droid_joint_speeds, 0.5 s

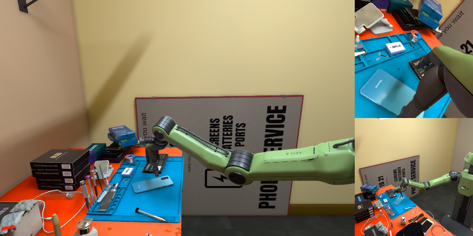R joints 54 42 60 -91 43, 579 -603 86, 3 1 -100, 30 -95 0, 72, tips 15 -12 123, 15 106 124, 6 44 74, -10 40 66. Torso joints 502. Camera 561 182 491, -11 -96 -25, -99 12 -2

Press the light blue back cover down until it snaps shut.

[0.05, 0.01, 0.03, -0.05, -0.04, 0.25, 0.000, 0.000, 0.000, 0.000, 0.000, 0.000, 0.000, 0.000, 0.000, 0.000, 0.000, 0.000, 0.000]
